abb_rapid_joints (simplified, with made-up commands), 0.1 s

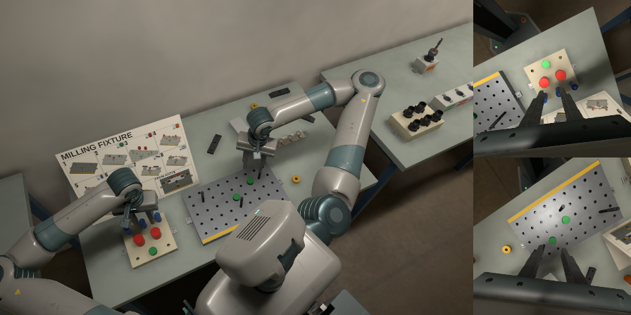R joints 116 67 -115 141 -85 81 -54, 395 -316 138, 1 0 -100, 82 57 1, 47. L joints 85 31 -81 124 89 -98 61, 477 100 126, 1 0 -100, 52 85 1, 41. Torso joints 706. Base. Camera -5 166 1136, 39 -39 -83, -66 -75 4
T_ROB_R: MoveAbsJ [116.0,66.8,-115.2,140.8,-84.9,81.3,-53.5], v10, fine, tool0;
T_ROB_R: g_MoveTo 46.9;
T_ROB_L: MoveAbsJ [84.6,31.5,-80.8,124.3,88.9,-97.8,60.8], v10, fine, tool0;
T_ROB_L: g_MoveTo 40.7;
Set_torso [705.7];
Set_base [0.0,0.0,0.0];

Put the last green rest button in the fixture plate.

T_ROB_R: MoveAbsJ [119.1,70.4,-113.7,137.6,-80.6,85.8,-60.1], v300, fine, tool0;
T_ROB_L: MoveAbsJ [81.5,35.0,-82.7,134.8,86.5,-96.9,64.4], v500, fine, tool0;
Set_base [0.0,0.2,0.0];
